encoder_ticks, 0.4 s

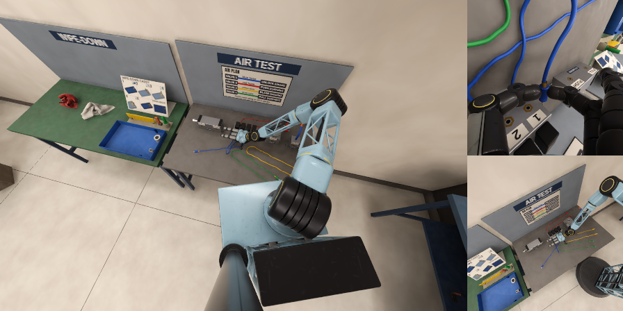R joints 38 92 35 100 -51 -17 -57, 715 109 73, 45 58 -68, 19 68 71, 7, tips 0 -18 157, 30 99 175, 0 12 160, -30 108 170. Torso joints 902. Camera 3 196 1183, 45 -6 -89, -13 -99 0
2484,3096,2444,3182,1472,1860,1395,7,0,-18,157,30,99,175,0,12,160,-30,108,170,902

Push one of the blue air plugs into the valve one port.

2531,3158,2475,3147,1440,1889,1399,0,0,-4,149,30,98,175,0,-11,144,-30,108,170,902
